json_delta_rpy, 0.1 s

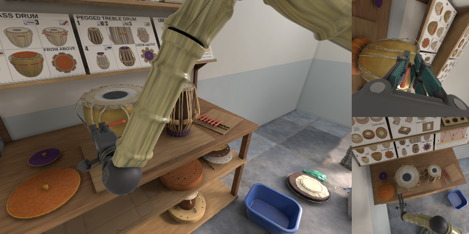R 909 -61 272, 86 -51 1, -1 0 100, 13. Base. Camera 471 278 581, 38 -80 -46, -90 -43 1

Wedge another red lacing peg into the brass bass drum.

{"arm": {"position": {"x": 5.8, "y": -2.7, "z": -1.0}, "grip": 0.00}}
